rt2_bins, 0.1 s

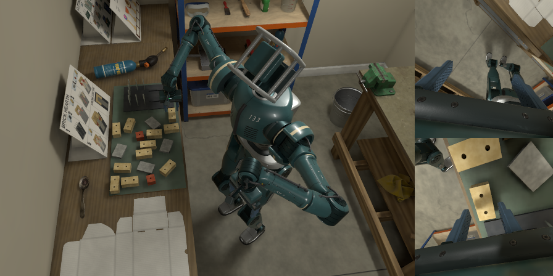R 227 -444 77, 1 0 -100, 89 -46 1, 51. L 353 297 377, 0 0 -100, 0 -100 0, 110. Base. Camera 777 664 1478, -35 -48 -80, -83 56 2

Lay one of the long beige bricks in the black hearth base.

0 128 128 120 128 128 128 137 128 128 128 128 128 128 0 128 128 128
